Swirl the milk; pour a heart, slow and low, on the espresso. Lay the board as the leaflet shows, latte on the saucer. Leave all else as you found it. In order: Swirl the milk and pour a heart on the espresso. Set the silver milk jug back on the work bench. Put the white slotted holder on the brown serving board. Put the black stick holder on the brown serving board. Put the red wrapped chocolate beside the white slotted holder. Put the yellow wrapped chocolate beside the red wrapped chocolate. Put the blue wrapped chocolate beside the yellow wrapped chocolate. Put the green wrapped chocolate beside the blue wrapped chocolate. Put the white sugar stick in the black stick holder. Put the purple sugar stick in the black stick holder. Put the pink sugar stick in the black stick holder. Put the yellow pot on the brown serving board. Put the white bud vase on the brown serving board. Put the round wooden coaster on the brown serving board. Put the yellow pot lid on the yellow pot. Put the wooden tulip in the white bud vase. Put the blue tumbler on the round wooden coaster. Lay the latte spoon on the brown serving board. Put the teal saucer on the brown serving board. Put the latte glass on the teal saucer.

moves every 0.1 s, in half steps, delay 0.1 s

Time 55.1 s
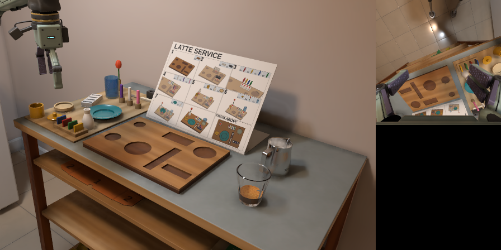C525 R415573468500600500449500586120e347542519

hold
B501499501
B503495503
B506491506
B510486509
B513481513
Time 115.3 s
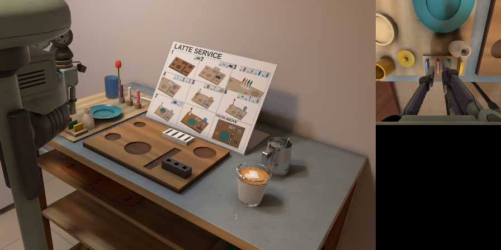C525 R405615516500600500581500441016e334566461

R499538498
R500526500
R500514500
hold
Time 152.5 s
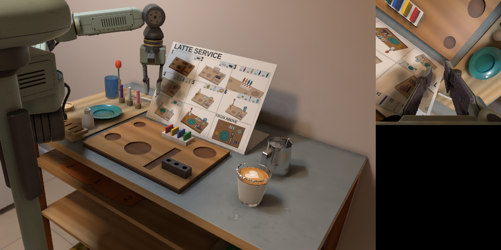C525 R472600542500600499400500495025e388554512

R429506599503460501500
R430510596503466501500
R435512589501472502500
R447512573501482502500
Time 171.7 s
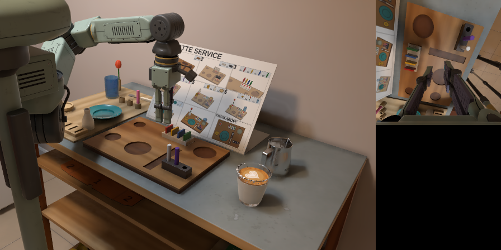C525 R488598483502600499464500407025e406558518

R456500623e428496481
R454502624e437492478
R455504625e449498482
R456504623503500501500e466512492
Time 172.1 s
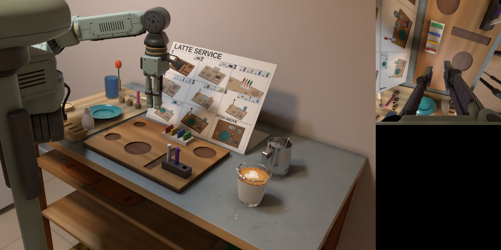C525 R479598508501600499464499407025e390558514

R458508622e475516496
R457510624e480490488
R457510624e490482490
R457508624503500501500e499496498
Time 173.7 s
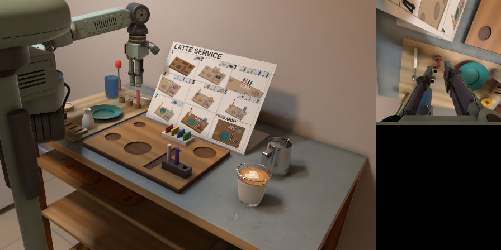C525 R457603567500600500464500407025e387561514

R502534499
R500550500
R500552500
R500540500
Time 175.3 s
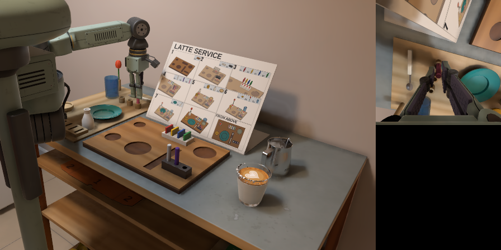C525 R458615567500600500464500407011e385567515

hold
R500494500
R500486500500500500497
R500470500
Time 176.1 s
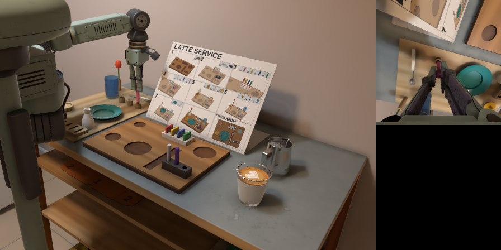C525 R458607566500600500464500407008e386563514

R537440406
R542446394
R546450388
R545456386
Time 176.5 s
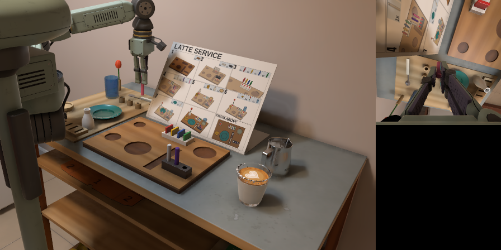C525 R465594548500600501464501407008e385555511

R546458385
R547462383
R547466383
R546470385
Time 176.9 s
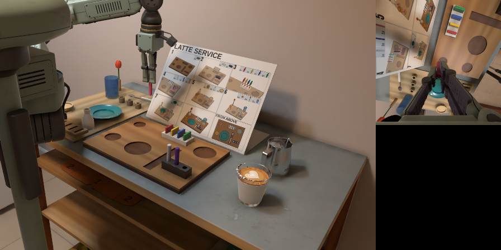C525 R475585524500600501464501407008e389547509

R547474383
R548478380e556490510
R548482380e566498516
R549492382e580506520
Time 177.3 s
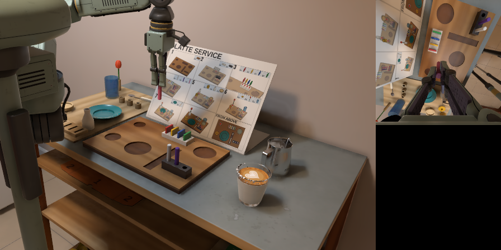C525 R484579499500600501464501407008e397541509

R550498379e586498512
R548510380e595508511
R546520381e599506505
R545540386e606520505
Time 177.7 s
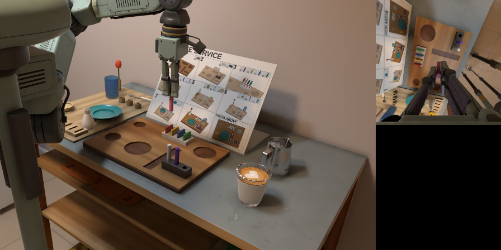C525 R494579475500600501464501407008e415541511

R541558400e597526501
R532580418e591550507
R524592444499500498500e565552510
R514584467e540542510
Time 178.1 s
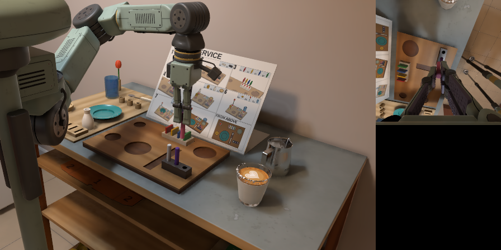C525 R502590454499600501464500407008e435546512

R506560485e516524507
R503534496
hold
hold
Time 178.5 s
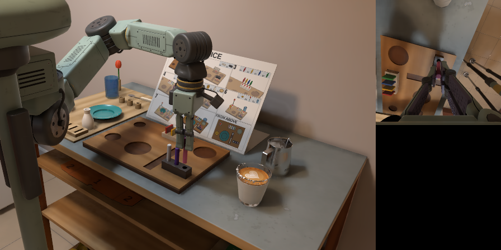C525 R504604449500600501464500407008e441552513

R500500500
hold
R500504500
R500508500502500499500
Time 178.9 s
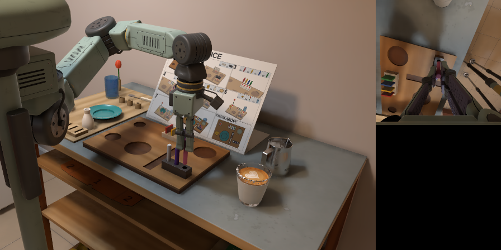C525 R504604449500600500464500407008e441552513

R500512500
R500514500
R500518500
R500524500
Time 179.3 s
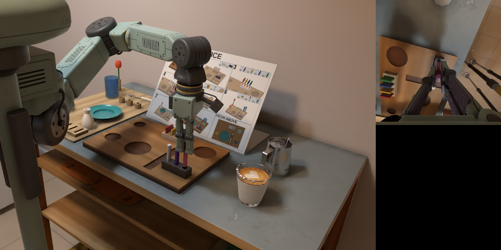C525 R504606449501600501464501407008e441553513

R500526500
R500528500
R500522500
R500512500
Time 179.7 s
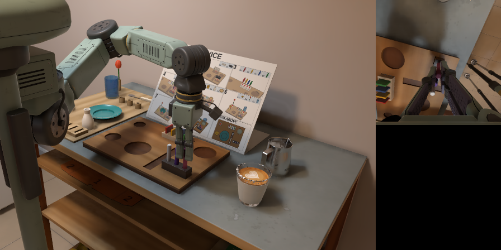C525 R504612449501600501464501407008e442555514

hold
hold
hold
hold
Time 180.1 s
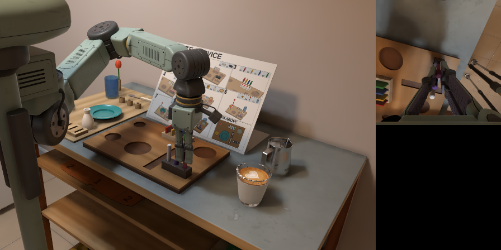C525 R504613449501600501464501407008e442555514

R500500500500500500510
hold
hold
hold
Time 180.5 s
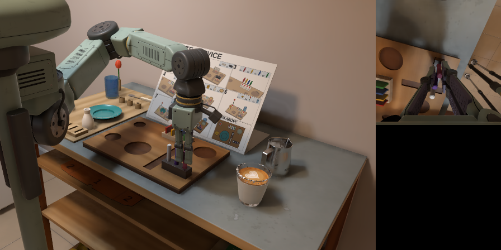C525 R504613449501600501464501407016e442555514

R500494500
R500484500
R500468500
R500452500
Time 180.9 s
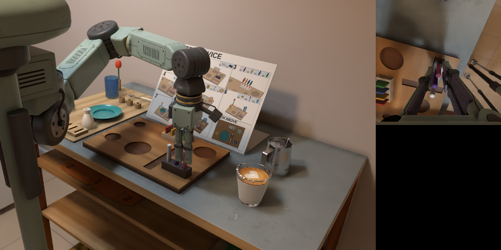C525 R504612449501600501464501407018e441555514

R486446517
R464458547
R441472576
R426484593
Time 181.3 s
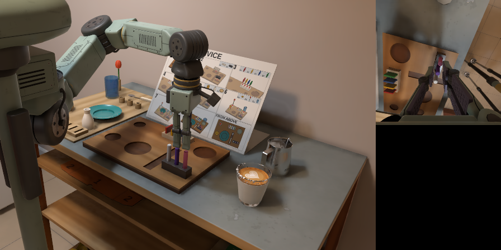C525 R501602453501600501464501407018e436552515

R417492598
R412496601e354520501
R409500600501500502540e352510484
R408500594501500502540e354500467
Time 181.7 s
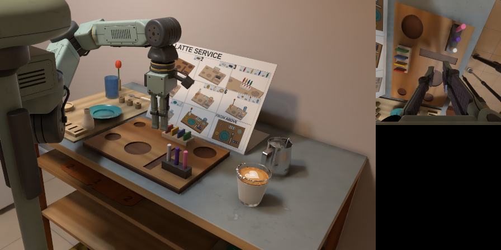C525 R485600473501600501464501407018e408558518

R406504591501500502540e355494452
R401504589501500502540e361498442
R400506583501500502534e373496431
R396508580e385506429
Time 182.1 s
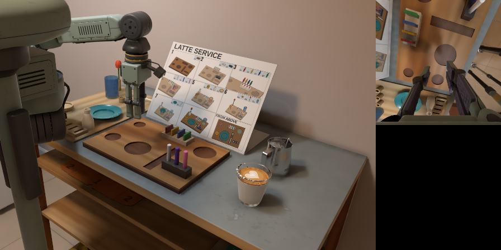C525 R465600492501600501464501407040e378559509

R391508576e393500418
R389508573e407508419
R388508566e420498414
R386510563498500501500e431502417
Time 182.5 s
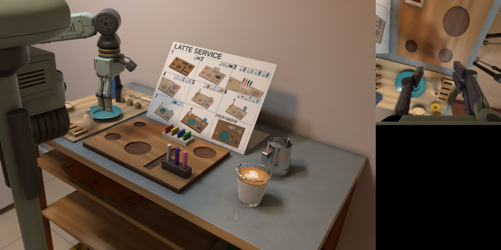C525 R442602508501600501464501407066e355560493

R382510559e439490410
R380512555e448502419
R381512550e459508429
R378516549e467500432
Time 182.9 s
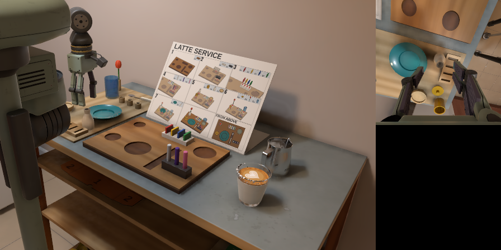C525 R418604521501600500464500407066e341560475

R375516546e472502438
R376516544
R379520542
R388522537e488504466
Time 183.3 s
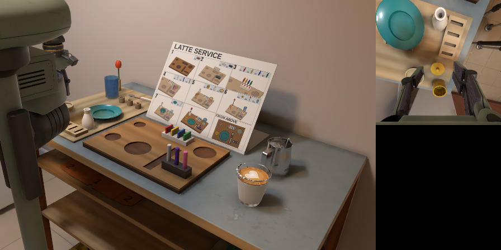C525 R392607530501600500464500407066e335563462

R409520530e495482471
R434514521
R466508512
hold
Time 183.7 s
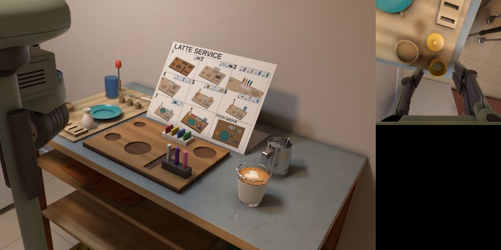C525 R373611536501600500464500407066e333562456

hold
hold
hold
R501510502
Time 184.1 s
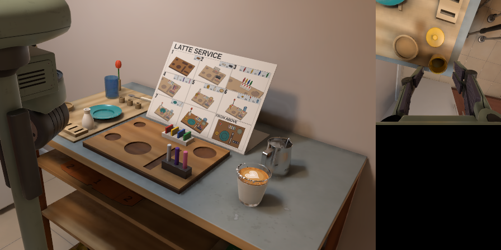C525 R371611537501600500464500407066e333563456

R501522502
R501540502
R501552502
R501546502
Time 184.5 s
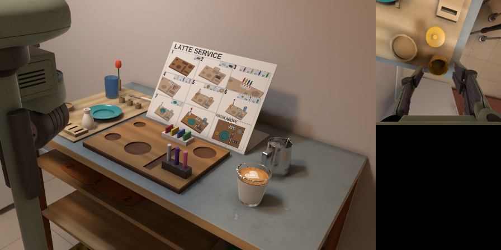C525 R371616537500600500464500407066e332565456

R501534502
R500518500
hold
hold
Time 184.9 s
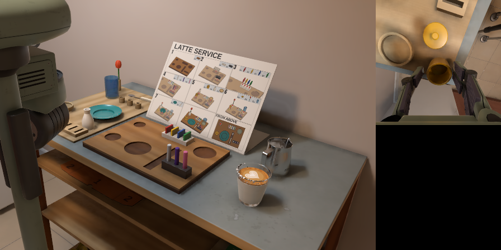C525 R371623537500600500464500407066e332569456

hold
R500500500500500500480
hold
hold
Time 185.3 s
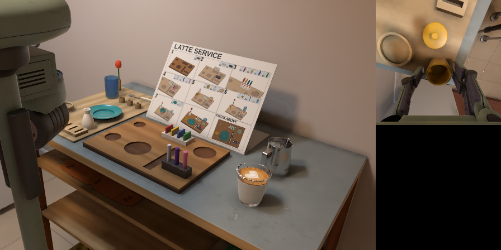C525 R371623537500600500464500407066e332569456

hold
hold
hold
R500496500
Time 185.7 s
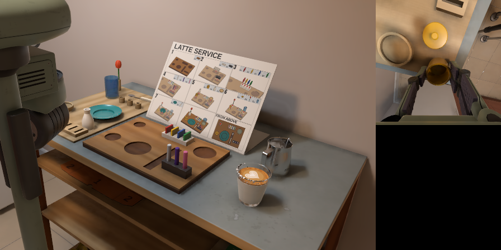C525 R371623537500600500464500407049e332569456

R500490500
R504476500
R512454498
R535436492
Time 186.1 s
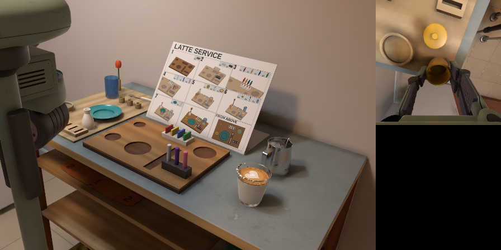C525 R371621537500600500464500407049e332568456

R565426480
R587430468
R599444459
R607458454
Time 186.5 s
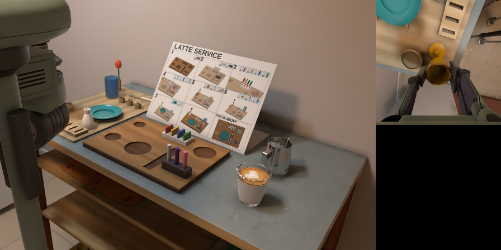C525 R383607534500600501464501407049e334559458

R613470449498500501500
R610482446e527460528
R612492443e527478540
R610500444e524502555
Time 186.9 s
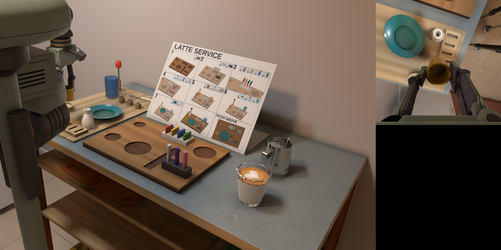C525 R406600523499600500464500407049e339551463

R609510442
R606522439e536506569
R605534437e543512577
R593550444e543510570
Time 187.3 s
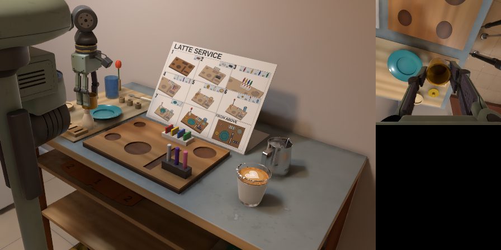C525 R428602511499600500464500407049e346550476

R576564451e542522568
R550564463e531542560
R529550477e515538540
R513532491
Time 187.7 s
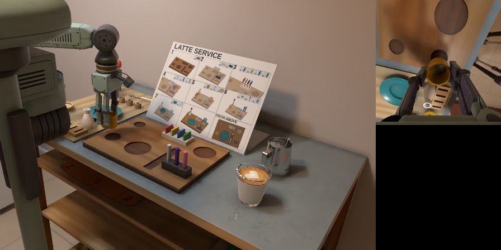C525 R444613501499600500464500407049e355554490

R504512498
hold
R500500500
hold
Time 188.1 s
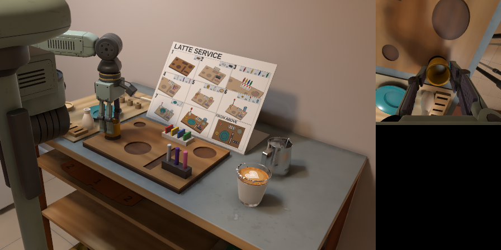C525 R446618499500600500464500407049e356557492

R500502500
R499506503
R500512504
R501514502
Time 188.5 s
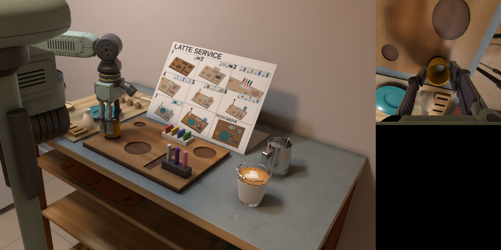C525 R446618499500600500464500407049e356557492

R502514499
R500512500
R500508500
R500504500
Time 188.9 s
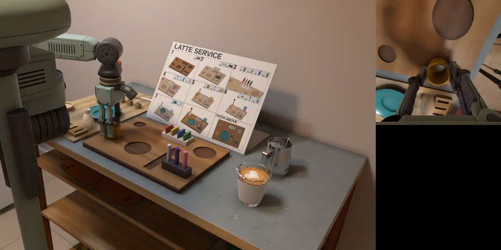C525 R446621500500600500464500407049e356558493

R500502500
hold
hold
hold
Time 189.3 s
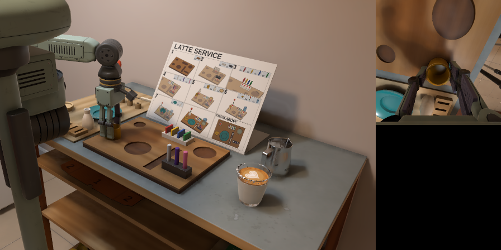C525 R446622500500600500464500407049e356559493

R500500500500500500513
hold
hold
hold
